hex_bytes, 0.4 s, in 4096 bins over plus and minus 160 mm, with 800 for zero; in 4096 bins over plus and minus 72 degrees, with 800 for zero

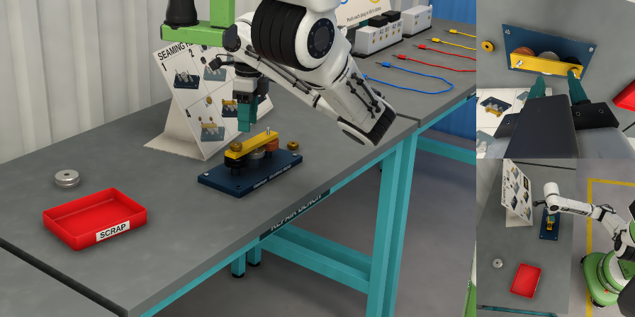R 32 658 1580, 0 100 0, -29 0 -96, 46. Base. Camera 797, 1 43 90, 100 -1 0

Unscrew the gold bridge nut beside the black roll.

77294A88D7FF7FF68F82F800800800
